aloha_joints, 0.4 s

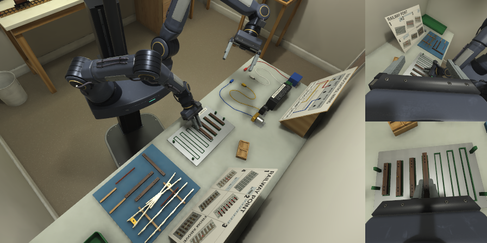R joints -47 79 14 93 73 -48 129, 393 223 44, 61 16 -78, 26 -96 0, 13. L joints 24 3 -27 94 44 90 78, 378 378 407, 47 -71 -52, -74 -64 20, 110. Torso joints 576. Base. Camera 842 -231 1015, -44 34 -83, 52 85 7
[0.414, 0.050, -0.464, 1.648, 0.761, 1.563, 1.358, 1.00, -0.823, 1.379, 0.252, 1.627, 1.277, -0.841, 2.244, 0.12, 0.576, 0.000, 0.000, 0.000]

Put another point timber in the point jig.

[0.415, 0.051, -0.465, 1.647, 0.762, 1.563, 1.358, 1.00, -0.820, 1.384, 0.249, 1.624, 1.273, -0.838, 2.245, 0.00, 0.576, 0.000, 0.000, 0.000]
